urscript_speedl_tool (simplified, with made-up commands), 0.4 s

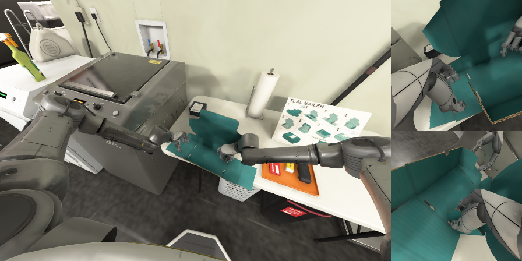R 192 702 428, 20 98 7, -90 16 41, 0, tips 17 42 134, 23 57 131, 4 52 125, -11 113 132. L -75 662 500, 20 98 -7, -42 2 -91, 59, tips 13 -14 134, 25 -89 136, 6 -89 136, -11 -89 131. Base. Head 11 46. Camera 1466, 0 72 69, 100 0 0

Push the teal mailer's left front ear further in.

right: speedl(in_tool([0.000, 0.000, 0.000, 0.00, 0.00, 0.00]), a=5)
right: rq_move(255)
right: set_thumb([0.000, 0.000, 0.000])
right: set_index([0.000, 0.000, 0.000])
right: set_middle([0.000, 0.000, 0.000])
right: set_ring([0.000, 0.000, 0.000])
left: speedl(in_tool([0.106, -0.006, 0.032, 0.34, -0.34, 0.26]), a=5)
left: rq_move(111)
left: set_thumb([0.000, 0.000, 0.000])
left: set_index([0.000, 0.000, 0.000])
left: set_middle([0.000, 0.000, 0.000])
left: set_ring([0.000, 0.000, 0.000])
set_base([0.000, 0.000, 0.000])
set_head([0.00, 0.00])
